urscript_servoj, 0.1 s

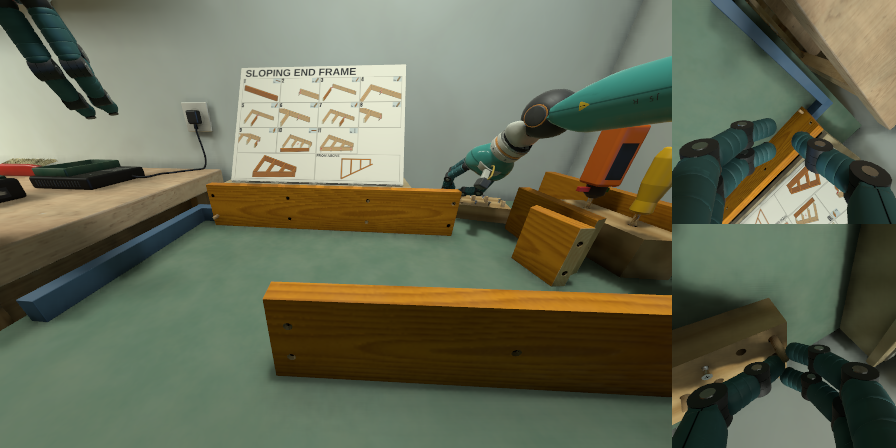R joints 80 54 -69 56 -97 35 136, 756 -303 69, 66 19 -73, 25 86 45, 0, tips 0 -8 145, 12 10 147, -12 3 146. L joints 110 87 -81 110 -88 76 82, 519 303 256, 35 1 -94, 79 54 30, 12, tips 0 15 146, 12 -15 147, -12 -14 147. Torso joints 455. Base. Head 0 25. Camera 198 0 232, 91 0 -42, 0 -100 0
servoj([1.3941, 0.9434, -1.2043, 0.9858, -1.6971, 0.6137, 2.3761]) # right
rq_move(255) # right
set_thumb([0.000, -0.008, 0.145]) # right
set_index([0.012, 0.010, 0.147]) # right
set_middle([-0.012, 0.003, 0.146]) # right
servoj([1.9119, 1.5175, -1.4183, 1.9249, -1.5306, 1.3334, 1.4273]) # left
rq_move(230) # left
set_thumb([0.000, 0.015, 0.146]) # left
set_index([0.012, -0.015, 0.147]) # left
set_middle([-0.012, -0.014, 0.147]) # left
set_torso([0.455])
set_base([0.000, 0.000, 0.0000])
set_head([-0.0001, 0.4346])

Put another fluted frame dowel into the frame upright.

servoj([1.4068, 0.9578, -1.2008, 1.0034, -1.6963, 0.6319, 2.3845]) # right
set_thumb([0.000, -0.006, 0.145]) # right
set_index([0.012, 0.005, 0.145]) # right
set_middle([-0.012, 0.004, 0.146]) # right
servoj([1.9109, 1.5169, -1.4190, 1.9245, -1.5310, 1.3326, 1.4273]) # left
rq_move(229) # left
set_thumb([0.000, 0.015, 0.145]) # left
set_base([0.000, 0.000, -0.0001])
